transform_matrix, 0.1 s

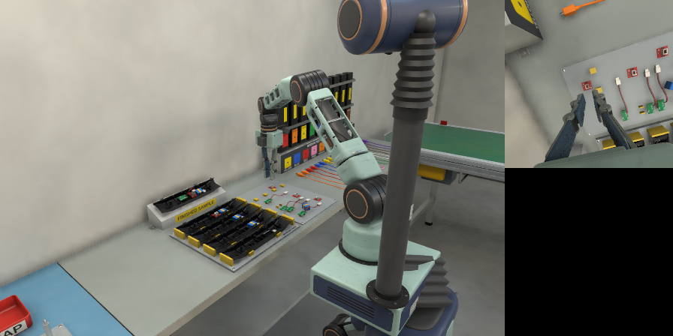R 576 -261 873, 0 0 -100, -100 5 0, 20. Base. Camera -306 800 1448, 63 -68 -37, -74 -67 -3
matrix: -0.053 -0.999 -0.005 0.576 -0.999 0.053 0.001 -0.261 0.000 0.005 -1.000 0.873; gripper: 0.020
base: 0.000 0.000 0.000

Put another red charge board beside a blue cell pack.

matrix: -0.062 -0.998 0.004 0.576 -0.998 0.062 -0.002 -0.274 0.002 -0.004 -1.000 0.853
